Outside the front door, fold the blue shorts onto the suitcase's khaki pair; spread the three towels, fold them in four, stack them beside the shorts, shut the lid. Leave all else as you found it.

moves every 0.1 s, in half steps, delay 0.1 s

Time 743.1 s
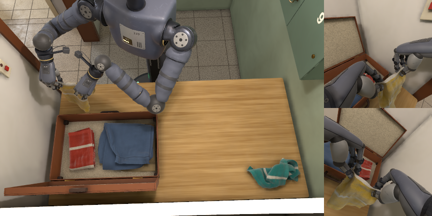C570 R375773380504600501491502400003t520536626i522554627m509554626r487547622l472549609e354774463 L398773376448582524540498592003t515466624i522449626m508448626r488456619l472417610e492779356

R499542502506500499500 L502542501
R500536493504500501500 L501536496503500499500
R501528484502498501500 L502528487501498498500
R501516474497494501500 L504518476497494501500
R500508464493492500500 L504508469493492503500
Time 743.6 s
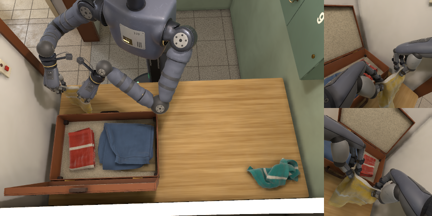C570 R375783379504600505493506400003t520536626i522553627m509554626r487547622l472549609e356777466 L398783375449582527539494592003t515466624i522449626m508448626r488456619l472417610e497783357

R500504457493492500500 L505504465493492503500
R500502457493492500500 L503502463493494503500
R499502456492492502500 L502502461493494503500
R501502455490492500500 L502502461493492503500e513494487
R501500455490492500500 L504500462492492504500
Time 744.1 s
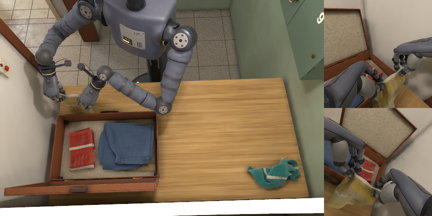C570 R375785368504600499500499400003t520536626i522554627m509554626r487547622l472549609e357779458 L398785365446582518533501594003t515466624i522449626m508448626r488456619l472417610e500783356

R500502457493492500500 L504500462492492502500
R500504457494494501500 L502504461494492501500
R500506454494494501500 L501506462496492502500
R501508455496494499500 L503508463496492502500
R501508455496492499500 L504508462497494501500
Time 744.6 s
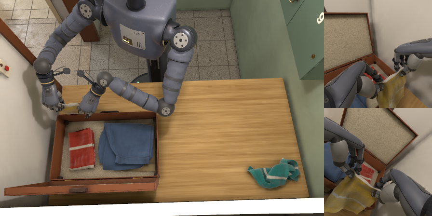C570 R376786356504600493507493400002t520536626i522554627m509554626r487547622l472549609e359781450 L398786355443582509526507596003t515466624i522449626m508447626r488456619l472417610e503782354

R500508457496492499500 L502508461497494501500
R500510457497494501500 L502508461497494501500e511494491
R500512457497496501500 L501512462497494501500e511494491
R502514458497496501500 L501514462499494502500e512496493
R501518460 L504518462
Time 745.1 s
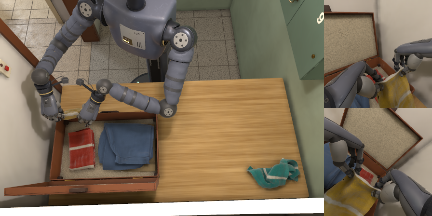C570 R376789344505599491513490401002t520536626i522554627m509554626r487547622l472549609e361781440 L399789344442582503520510598003t515466624i522449626m508447626r488456619l472417610e506781352

R502522461500498500500 L504520462
R501524462 L501524462
R501524462 L501526462503500499500
R500526464502500501500 L503528463
R500528464 L502528465
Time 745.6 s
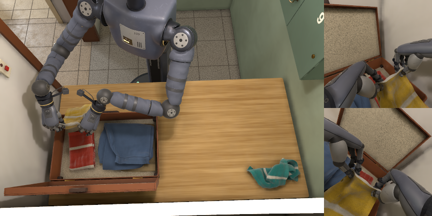C570 R376795333505599491515491402002t520536626i522554627m509554626r487547622l472549609e365782432 L399795333442582503518509598003t515465624i522449626m508447626r488456619l472417610e509781351

R501530467502500501500 L502530468
R501532469502500501500 L503532471503498499500
R503534471502498501500 L503534473504498501500
R501536474503498502500 L502534475504498501500e504498498
R500528478502498501500 L503528478503498499500
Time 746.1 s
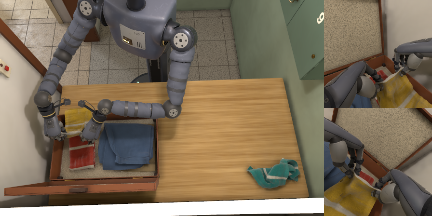C570 R377803324505600494515493401002t520536626i522554627m509553626r487547622l472549609e368782425 L399803325442582505518507598003t515466624i522449626m508447626r488456619l472417610e511782351

R501518484 L501518484
R500510493500500500500 L502510494
hold
L502498501
hold
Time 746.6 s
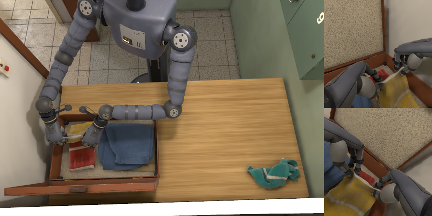C570 R377808320504600495516494401002t520536626i522554627m509553626r487547622l472549609e370782423 L400808321443582505517506598003t515466624i522449626m508447626r488456619l472417610e512782351

R500500500
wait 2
R500502493502498501500 L502500494
R500504486 L502502487503498499500
R500504478 L502504479
R499506473502498501500 L501506474
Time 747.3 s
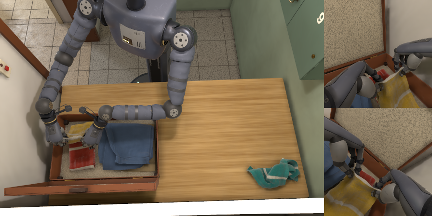C570 R377808319504600496517495402002t520536626i522554627m509553626r487547622l472549609e371782421 L400808320443582505516505599003t515466624i522449626m508447626r488456619l472417610e512781351

R500508471 L502508472500498500500
R502510472 L503510473503498499500
R502514475502498501500 L501514477
R501518477 L502518479503498499500
R500520478503498499500 L503520481
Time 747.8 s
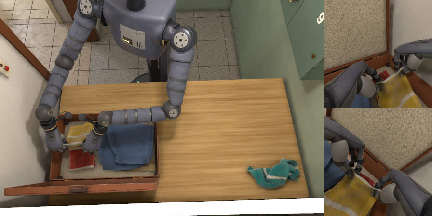C570 R377811312504600497518497402002t520536626i522554627m509553626r487547622l472549609e373779414 L400811313443582506515503599003t515466624i522449626m508447626r488456619l472417610e511780350

R501522481 L502522482
R501524481502500501500 L502524482503498499500
R502526482502500501500 L502524482
R501524481502498501500 L501524484
R500524483503498502500 L501526484503498499500
